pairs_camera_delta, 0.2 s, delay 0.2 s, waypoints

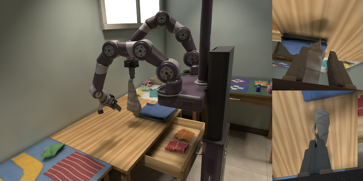R -27 -100 1313, 7 94 32, 84 12 -53, 2. L -130 119 1212, 46 50 73, -79 -15 60, 39. Base. Camera 1485, -7 -94 -32

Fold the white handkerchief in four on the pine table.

R: position x=+0 y=+0 z=+0 rotation rx=+0.1 ry=+0.3 rz=+0.3 grip=+3 | L: position x=+0 y=+1 z=+0 rotation rx=-0.4 ry=-0.2 rz=-0.1 | base forward=+0 left=+0 turn_left=+0.0
